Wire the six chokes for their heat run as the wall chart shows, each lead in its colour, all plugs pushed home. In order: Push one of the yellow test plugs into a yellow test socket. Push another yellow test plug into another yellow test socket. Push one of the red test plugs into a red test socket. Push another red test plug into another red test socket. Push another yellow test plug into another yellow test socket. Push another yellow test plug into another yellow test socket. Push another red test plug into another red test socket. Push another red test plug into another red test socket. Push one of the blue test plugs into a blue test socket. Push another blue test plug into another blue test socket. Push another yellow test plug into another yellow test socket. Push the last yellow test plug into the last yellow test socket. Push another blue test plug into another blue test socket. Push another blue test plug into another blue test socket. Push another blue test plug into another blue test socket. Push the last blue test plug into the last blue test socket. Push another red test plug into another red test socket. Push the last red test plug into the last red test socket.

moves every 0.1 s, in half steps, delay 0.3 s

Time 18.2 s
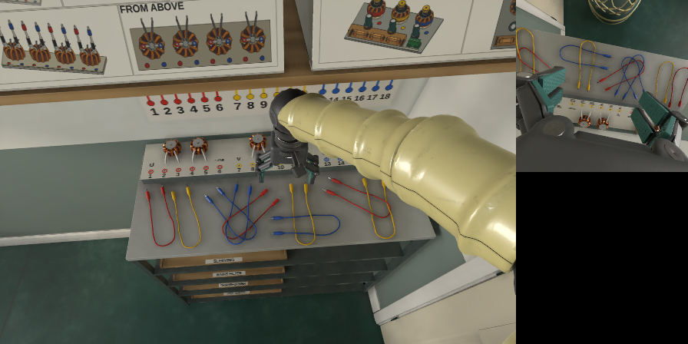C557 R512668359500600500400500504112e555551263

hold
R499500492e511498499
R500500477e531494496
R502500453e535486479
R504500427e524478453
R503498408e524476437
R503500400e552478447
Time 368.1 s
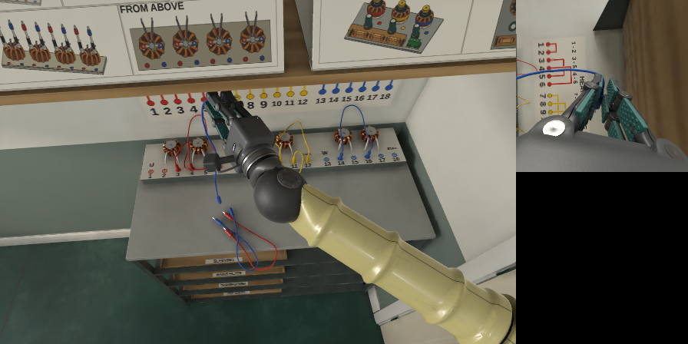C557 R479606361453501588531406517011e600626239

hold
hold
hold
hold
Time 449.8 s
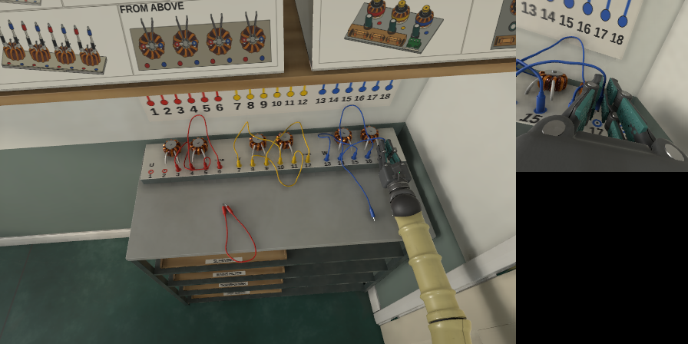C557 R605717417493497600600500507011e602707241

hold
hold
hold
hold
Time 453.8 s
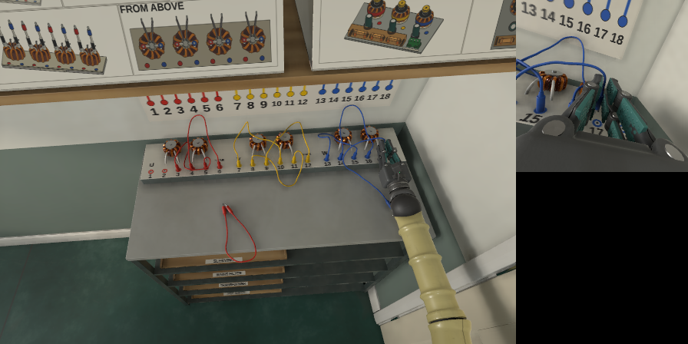C557 R605717417493497600600500507011e602707241

hold
hold
hold
hold
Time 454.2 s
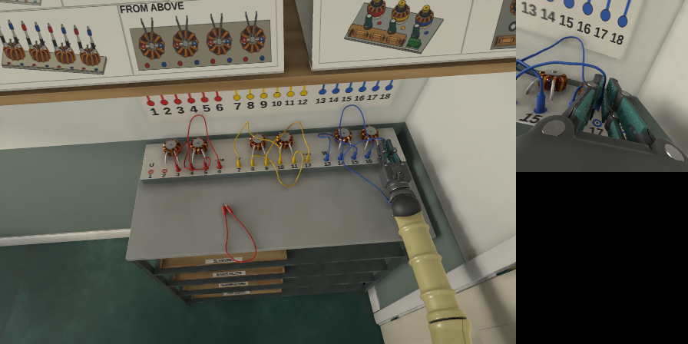C557 R605717417493497600600500507011e602707241

hold
hold
hold
hold
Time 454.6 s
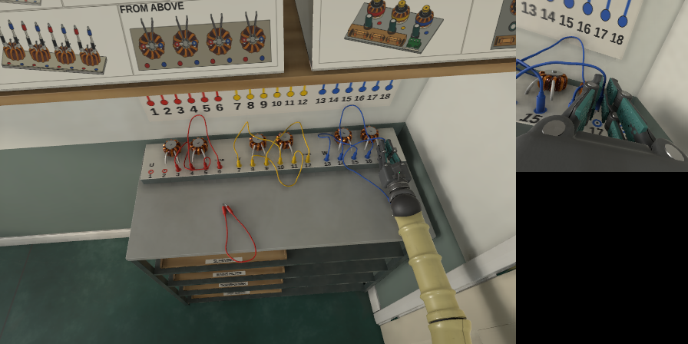C557 R605717417493497600600500507011e602707241

hold
hold
hold
R501500498
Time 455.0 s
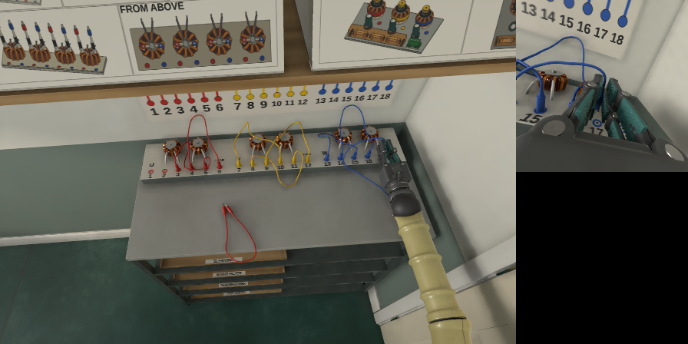C557 R605717417493497600600500507011e602707241

R504502498
R505504497
R507504495
R507504495
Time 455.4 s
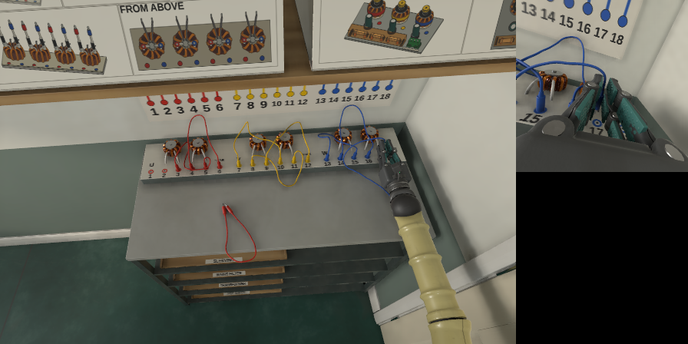C557 R605718417493497600600500507011e602707241

R507504495
R502506497
R501508498
R500508500
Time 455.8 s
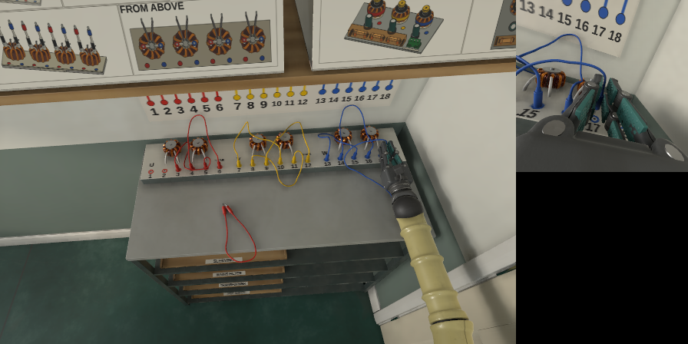C557 R606719416493497600600500507011e602706240

R498510499
R497510500
R498512499
R499514502
